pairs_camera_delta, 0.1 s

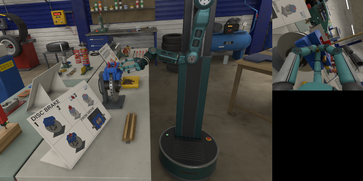R -97 -157 1143, -98 21 1, -17 -84 51, 7, tips 0 -11 151, 10 6 151, -10 6 152. Base. Camera 656, -6 -89 -45

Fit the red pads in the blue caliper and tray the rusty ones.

position x=-13 y=+0 z=+1 rotation rx=+0.0 ry=-0.1 rz=+0.1 grip=+18 thumb thumb_x=+0 thumb_y=+25 thumb_z=-16 index index_x=-31 index_y=-17 index_z=-26 middle middle_x=+32 middle_y=-19 middle_z=-27 | base forward=+0 left=+0 turn_left=+0.0
